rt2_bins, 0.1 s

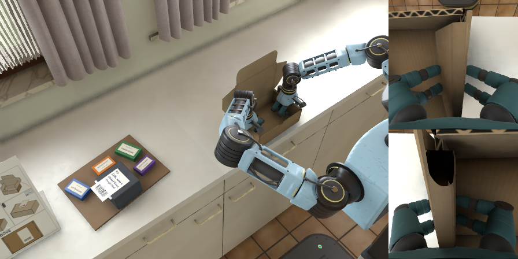R 528 -116 -5, 0 -3 -100, -4 100 -3, 6, tips 19 -12 108, 19 10 107, -19 10 107, -19 -11 107. L 520 99 14, 0 -17 -99, -3 98 -17, 35, tips 19 25 109, 19 -26 110, -19 -25 110, -19 25 110. Base. Camera -144 752 1119, 56 -34 -76, -57 -82 -5

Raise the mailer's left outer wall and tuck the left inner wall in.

0 128 128 128 128 128 128 247 128 128 128 128 128 128 128 128 128 128 128 128 128 128 127 131 128 128 176 128 128 128 128 128 128 128 128 128 128 128 128 128 128 128
